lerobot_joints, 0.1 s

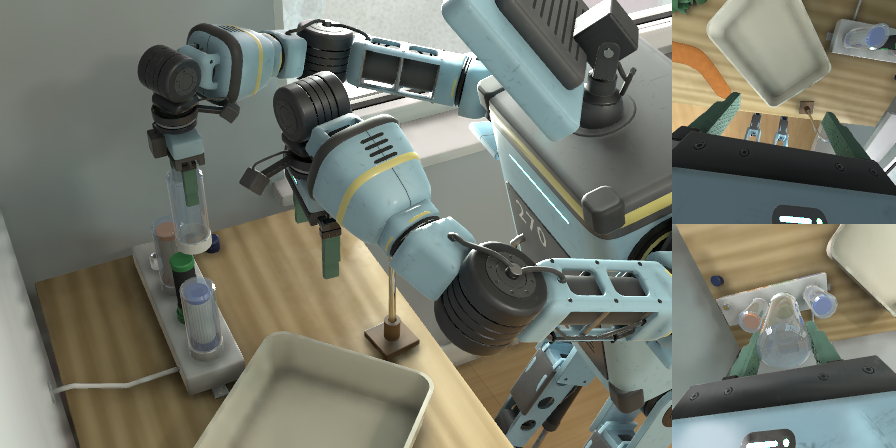R joints 115 36 -81 65 90 -105 -156, 593 -306 331, 1 0 -100, -10 99 0, 57. L joints 124 7 -75 75 -78 110 -107, 468 0 426, 0 0 -100, 0 -100 0, 110. Torso joints 476. Base. Camera 729 874 1201, -24 -73 -63, -95 32 -1
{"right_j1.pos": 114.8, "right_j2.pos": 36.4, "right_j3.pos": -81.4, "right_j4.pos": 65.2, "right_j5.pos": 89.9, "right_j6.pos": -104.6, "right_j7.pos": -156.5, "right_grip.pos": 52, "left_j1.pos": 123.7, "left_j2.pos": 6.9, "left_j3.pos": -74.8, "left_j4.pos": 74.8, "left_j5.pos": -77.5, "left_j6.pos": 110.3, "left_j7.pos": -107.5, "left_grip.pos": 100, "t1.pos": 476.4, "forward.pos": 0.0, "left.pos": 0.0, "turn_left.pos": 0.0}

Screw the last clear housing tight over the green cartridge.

{"right_j1.pos": 114.2, "right_j2.pos": 34.2, "right_j3.pos": -81.7, "right_j4.pos": 61.2, "right_j5.pos": 89.0, "right_j6.pos": -103.6, "right_j7.pos": -158.4, "right_grip.pos": 42, "left_j1.pos": 123.7, "left_j2.pos": 7.0, "left_j3.pos": -74.9, "left_j4.pos": 74.8, "left_j5.pos": -77.5, "left_j6.pos": 110.3, "left_j7.pos": -107.6, "left_grip.pos": 100, "t1.pos": 476.4, "forward.pos": 0.1, "left.pos": 0.0, "turn_left.pos": 0.0}
